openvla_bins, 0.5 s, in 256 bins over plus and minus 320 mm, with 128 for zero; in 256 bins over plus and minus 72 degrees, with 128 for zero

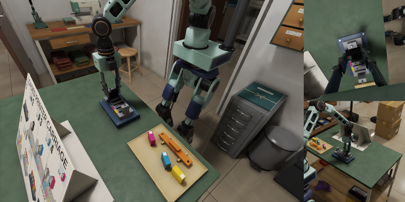R -186 -51 699, -4 76 65, 80 -37 48, 44. Base. Camera 530, 4 -76 -65

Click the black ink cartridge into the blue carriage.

128 135 134 128 128 128 64 128 128 128
